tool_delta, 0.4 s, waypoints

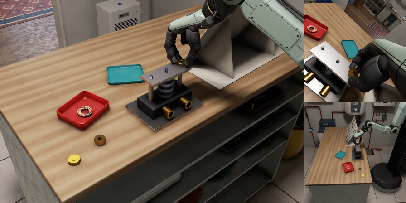R 96 482 807, 0 100 -2, -75 1 66, 20, tips 18 37 148, 31 75 149, 8 75 150, -13 50 68. Camera 628, 1 62 79, 100 -2 0

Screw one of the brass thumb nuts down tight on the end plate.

R500501500499500558484t506530488i498486495m499486493r500500500
